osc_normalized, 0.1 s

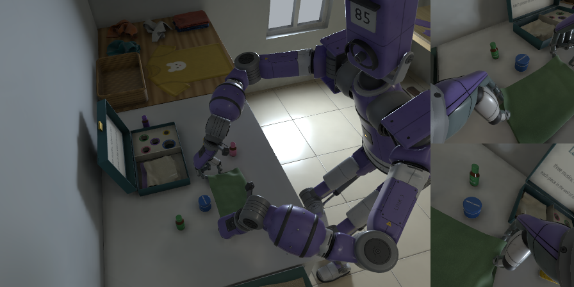R 562 -106 34, -34 4 -94, 93 -11 -35, 24, tips 16 20 124, 15 75 125, 6 43 73, -10 40 66. L 543 117 29, -38 -28 -88, -92 17 34, 14, tips 15 -27 124, 15 -67 125, 6 -44 74, -10 -40 66. Base. Camera 711 624 971, -15 -68 -72, -96 27 -5

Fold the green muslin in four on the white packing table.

[0.004, -0.001, 0.003, 0.000, 0.000, -0.032, 0.61, 0.000, 0.000, 0.000, 0.001, -0.006, -0.001, 0.000, 0.000, 0.000, 0.000, 0.000, 0.000, 0.000, 0.000, 0.000, 0.000, 0.000, 0.000, 0.70, 0.000, 0.000, 0.000, 0.000, 0.000, 0.000, 0.000, 0.000, 0.000, 0.000, 0.000, 0.000, 0.000, 0.000, 0.000]
